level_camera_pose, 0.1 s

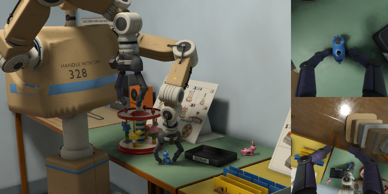R -52 245 1235, 0 100 0, -79 0 62, 37, tips 0 -27 145, 0 27 146. L 69 557 1589, -7 93 37, 98 0 18, 41, tips 0 29 146, 0 -29 146. Base. Camera 1356, -1 18 98, 100 3 0
R487561559500600500421500562037t500500500i500500500 L517639647493593537598500518041t500500500i500500500 B500500500

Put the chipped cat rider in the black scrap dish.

R487561559500600500421500562038i500501500 L517639647493593537598500518032t500495500i500505500
